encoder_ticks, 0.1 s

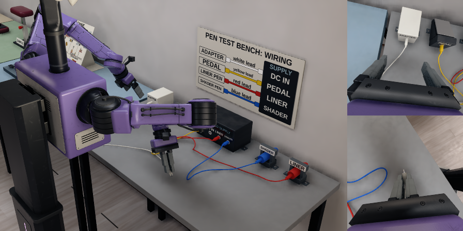R joints 95 45 57 125 42 115 152, 324 -244 47, -16 -48 -86, -95 32 0, 10. L joints 135 46 28 123 52 50 70, 520 237 138, 50 1 -86, 2 -100 0, 94. Torso joints 805. Base. Camera -531 -1237 1023, 58 65 -49, 75 -66 0
3125,2564,2692,3474,2525,3354,3778,10,3580,2572,2368,3449,2645,2620,2844,94,805,0,0,2048

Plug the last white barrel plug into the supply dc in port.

3230,2519,2671,3494,2513,3348,3588,0,3579,2572,2368,3448,2646,2620,2843,94,805,0,0,2048
